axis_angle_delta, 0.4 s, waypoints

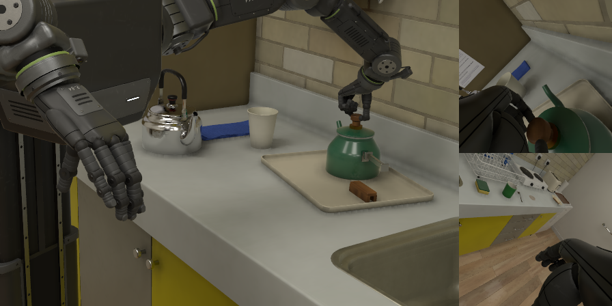R 447 -387 337, 0 0 -100, 100 0 0, 81, tips 13 -10 103, 18 89 104, 3 90 105, -11 90 102, -24 88 86. L 261 739 140, 0 0 -100, 90 -43 0, 14, tips 14 -20 91, 14 -56 91, 6 -36 59, -8 -34 53, -18 -33 48. Base. Camera 946 -929 626, -50 80 -31, 84 54 4

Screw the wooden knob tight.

right position: -0.1 -0.1 0.0; rotation: 0.09 -1.00 0.02 0.1
left position: 0.1 -0.1 -0.4; rotation: 0.01 0.02 -1.00 4.5; gripper: 0.0; thumb: 0.2 -1.6 -0.6; index: 0.3 1.4 -0.6; middle: 0.0 0.0 -0.5; ring: 0.0 0.0 -0.3; little: 0.0 0.0 -0.3
base: 0.0 0.0 0.0
